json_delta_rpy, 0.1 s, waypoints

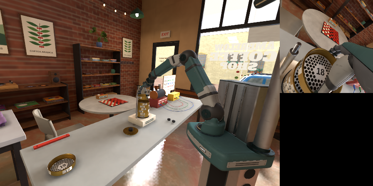R 349 -564 254, 0 0 -100, 43 -90 0, 96, tips 15 -24 117, 22 113 120, 5 111 124. Base. Camera 527 577 550, -12 -97 -22, -99 12 4

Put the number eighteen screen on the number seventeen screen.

{"arm": {"position": {"x": -2.0, "y": 0.2, "z": -20.0}, "rotation": {"roll": 1.7, "pitch": 0.8, "yaw": 0.0}, "thumb": {"thumb_x": -2.2, "thumb_y": 14.7, "thumb_z": 5.2}, "index": {"index_x": -1.5, "index_y": -20.6, "index_z": 5.5}, "middle": {"middle_x": 0.9, "middle_y": -17.6, "middle_z": 2.0}}, "base": {"forward": -0.4, "left": 0.0, "turn_left": 0.0}}
